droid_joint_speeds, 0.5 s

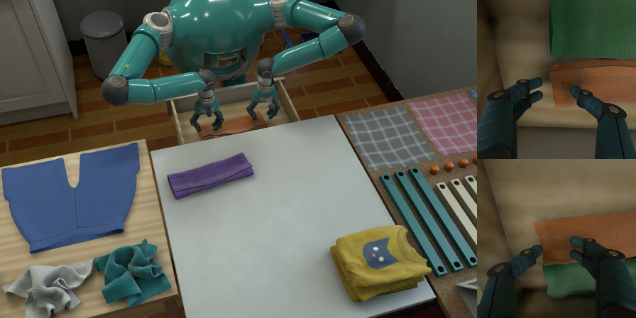R joints 114 63 -88 141 81 -78 15, 328 -118 720, 0 -1 -100, 0 100 -1, 42, tips 0 -30 146, 12 29 147, -12 29 147. L joints 137 56 -112 140 -96 59 19, 327 100 723, -1 0 -100, 0 -100 0, 42, tips 0 30 145, 12 -29 146, -12 -29 146. Torso joints 309. Base. Camera 1442 -349 1993, -58 19 -79, 28 96 2

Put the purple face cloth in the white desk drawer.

[0.11, 0.08, 0.11, 0.03, 0.20, -0.05, -0.03, 0.67, 0.000, 0.000, 0.000, 0.000, 0.000, 0.000, 0.000, 0.000, 0.000, 0.11, 0.10, 0.08, 0.02, 0.22, 0.07, -0.13, 0.67, 0.000, 0.000, 0.000, 0.000, 0.000, 0.000, 0.000, 0.000, 0.000, 0.000, 0.000, 0.000, 0.000]
